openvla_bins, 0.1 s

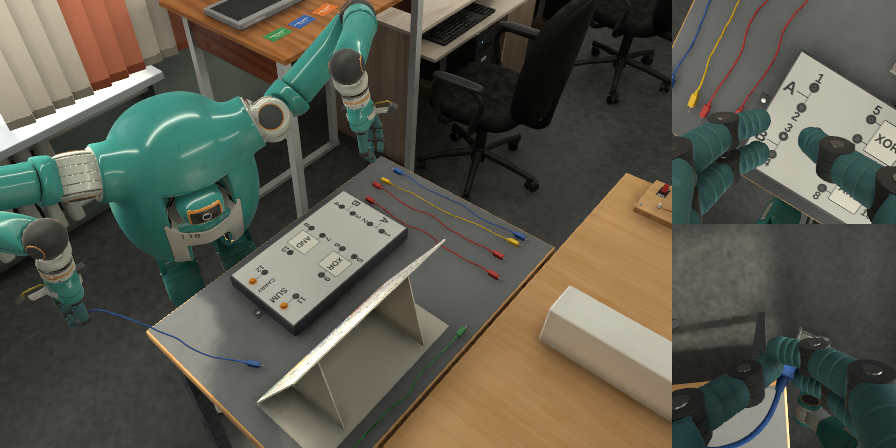R -519 189 1160, -9 70 71, -72 -54 44, 0, tips 0 -9 144, 12 -2 143, -12 12 147. L 87 -168 1342, 28 65 70, -25 76 -60, 17, tips 0 18 146, 12 -17 147, -12 -17 147. Base. Camera 1109, -5 -70 -71

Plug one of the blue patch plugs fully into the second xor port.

128 128 128 128 128 128 0 128 128 128 128 128 128 128 128 128 128 132 128 127 124 131 34 128 128 128 128 128 128 128 128 128 128 128 128
